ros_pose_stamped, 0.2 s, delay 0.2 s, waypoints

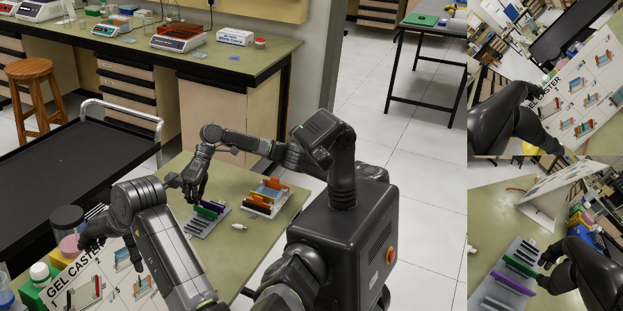R 563 -48 71, -1 7 -100, -12 99 7, 13, tips 15 33 124, 24 61 126, 6 61 125, -10 40 66, -22 39 59. L 340 437 334, 0 0 -100, -100 0 0, 96, tips 15 12 123, 21 -106 124, 4 -106 125, -13 -107 122, -28 -104 102. Base. Camera -233 829 975, 50 -68 -53, -80 -60 1
right_pose: {position: {x: 0.5626, y: -0.0477, z: 0.0714}, orientation: {x: 0.059, y: -0.998, z: -0.037, w: 0.005}}
right_gripper: {position: 0.0129}
right_thumb: {thumb_x: 0.0146, thumb_y: 0.0328, thumb_z: 0.1241}
right_index: {index_x: 0.0240, index_y: 0.0607, index_z: 0.1256}
right_middle: {middle_x: 0.0064, middle_y: 0.0608, middle_z: 0.1254}
right_ring: {ring_x: -0.0097, ring_y: 0.0399, ring_z: 0.0661}
right_little: {little_x: -0.0216, little_y: 0.0394, little_z: 0.0591}
left_pose: {position: {x: 0.3402, y: 0.4374, z: 0.3336}, orientation: {x: 0.708, y: -0.706, z: 0.000, w: 0.001}}
left_gripper: {position: 0.0960}
left_thumb: {thumb_x: 0.0150, thumb_y: 0.0120, thumb_z: 0.1231}
left_index: {index_x: 0.0211, index_y: -0.1056, index_z: 0.1242}
left_middle: {middle_x: 0.0040, middle_y: -0.1062, middle_z: 0.1253}
left_ring: {ring_x: -0.0126, ring_y: -0.1069, ring_z: 0.1215}
left_little: {little_x: -0.0281, little_y: -0.1044, little_z: 0.1022}
base: {forward: 0.0000, left: 0.0000, turn_left: 0.000}

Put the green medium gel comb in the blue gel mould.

right_pose: {position: {x: 0.5629, y: -0.0481, z: 0.0700}, orientation: {x: 0.059, y: -0.998, z: -0.038, w: 0.003}}
right_gripper: {position: 0.0132}
right_thumb: {thumb_x: 0.0145, thumb_y: 0.0330, thumb_z: 0.1240}
right_index: {index_x: 0.0239, index_y: 0.0614, index_z: 0.1252}
right_ring: {ring_x: -0.0097, ring_y: 0.0398, ring_z: 0.0661}
right_little: {little_x: -0.0214, little_y: 0.0395, little_z: 0.0592}
left_pose: {position: {x: 0.3401, y: 0.4380, z: 0.3336}, orientation: {x: 0.708, y: -0.707, z: 0.001, w: 0.000}}
base: {forward: -0.0001, left: 0.0007, turn_left: 0.000}
